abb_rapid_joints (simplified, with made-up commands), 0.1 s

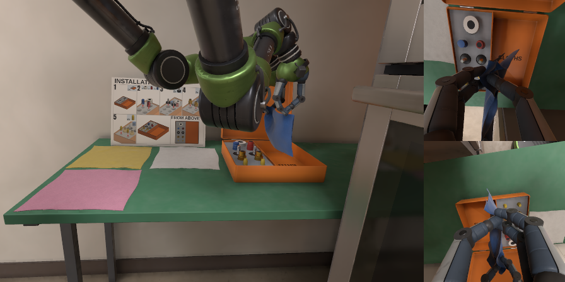R joints -22 32 94 -36 -102 -132, 631 -69 239, 1 0 -100, -76 65 0, 0, tips 0 5 139, 12 8 143, -12 2 144. L joints -12 43 71 16 -76 152, 744 55 217, 4 4 -100, 76 -65 0, 0, tips 0 -5 141, 12 -22 145, -12 -15 146. Torso joints 668. Base. Camera -42 -418 343, 69 67 -27, 71 -71 5
T_ROB_R: MoveAbsJ [-22.0,32.2,94.0,-36.0,-102.0,-132.5], v10, fine, tool0;
T_ROB_R: g_MoveTo 0.0;
T_ROB_R: Set_thumb [0.0,4.9,139.1];
T_ROB_R: Set_index [11.5,8.4,142.7];
T_ROB_R: Set_middle [-11.5,1.6,144.2];
T_ROB_L: MoveAbsJ [-12.1,42.7,70.8,16.3,-76.3,151.7], v10, fine, tool0;
T_ROB_L: g_MoveTo 0.0;
T_ROB_L: Set_thumb [0.0,-4.8,141.1];
T_ROB_L: Set_index [11.5,-22.2,144.6];
T_ROB_L: Set_middle [-11.5,-15.4,145.5];
Set_torso [668.3];
Set_base [0.0,0.0,0.0];

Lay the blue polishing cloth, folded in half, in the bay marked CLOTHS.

T_ROB_R: MoveAbsJ [-22.1,32.0,94.3,-36.1,-102.1,-132.5], v300, fine, tool0;
T_ROB_R: Set_thumb [0.0,20.3,128.8];
T_ROB_R: Set_index [11.5,-3.2,137.4];
T_ROB_R: Set_middle [-11.5,-17.8,133.2];
T_ROB_L: MoveAbsJ [-12.1,42.5,71.2,16.3,-76.5,151.7], v300, fine, tool0;
T_ROB_L: Set_thumb [0.0,-24.9,126.5];
T_ROB_L: Set_index [11.5,-8.3,139.6];
T_ROB_L: Set_middle [-11.5,8.9,135.2];
Set_base [41.1,-10.3,0.5];
